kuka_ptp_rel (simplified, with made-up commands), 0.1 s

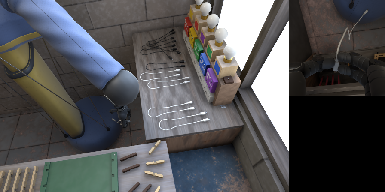R joints 41 48 -123 94 -17 -36 57, 302 -361 499, 2 -2 -100, 43 90 0, 4, tips 0 -15 159, 15 9 159, -15 13 160. Torso joints 905. Camera 297 -1047 1683, 14 57 -81, 93 -36 -10

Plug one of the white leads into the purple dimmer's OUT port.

PTP_REL {A1 1.42, A2 1.60, A3 0.11, A4 2.82, A5 -1.74, A6 -0.54, A7 -0.01}
GRIP(0.0)
SET_torso({t1 2.0})
